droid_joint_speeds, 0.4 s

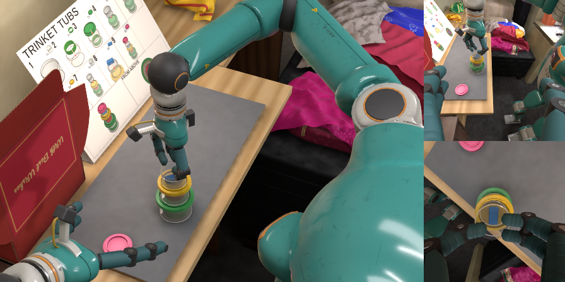R joints 89 72 -68 117 -85 87 -69, 421 -215 140, 0 1 -100, 69 -72 0, 18, tips 0 -18 129, 12 17 131, -12 16 130. L joints 56 45 -5 111 -64 87 -120, 394 77 305, -18 -89 -43, -98 16 7, 126, tips 0 75 145, 12 -74 147, -12 -74 147. Torso joints 462. Base. Camera 80 581 1048, 22 -68 -70, -95 -32 1

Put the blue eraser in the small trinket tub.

[0.02, 0.18, 0.13, 0.14, 0.09, -0.05, -0.01, 0.86, 0.000, 0.000, 0.000, 0.000, 0.000, 0.000, 0.000, 0.000, 0.000, 0.00, 0.00, 0.00, 0.00, 0.00, 0.00, 0.00, 0.00, 0.000, 0.000, 0.000, 0.000, 0.000, 0.000, 0.000, 0.000, 0.000, 0.000, 0.000, 0.000, 0.000]
